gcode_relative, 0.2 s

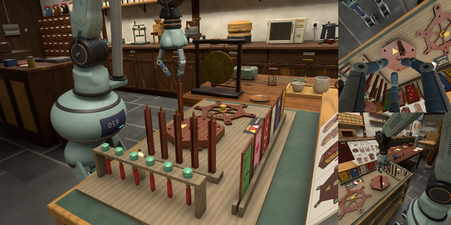R 354 53 1042, 1 1 -100, 87 49 1, 34, tips 0 -25 146, 22 13 147, -22 12 147. Base. Camera 802 -658 1212, -53 77 -36, 84 54 -6

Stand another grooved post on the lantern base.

G91 G1 X6.8 Y-46.5 Z1.9 A0.2 B-0.1 C0.5 S34.2
